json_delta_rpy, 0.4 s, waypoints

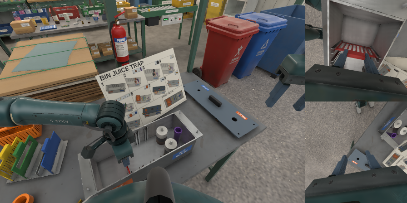R 381 -328 317, 0 0 -100, 17 99 0, 56. L 329 111 101, -1 1 -100, 86 50 0, 49. Base. Camera 111 3 572, 72 2 -69, 3 -100 0

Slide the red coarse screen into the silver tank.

{"left": {"position": {"x": -0.1, "y": -0.1, "z": 0.0}, "grip": 0.54}, "base": {"forward": 0.0, "left": -0.1, "turn_left": 0.0}}
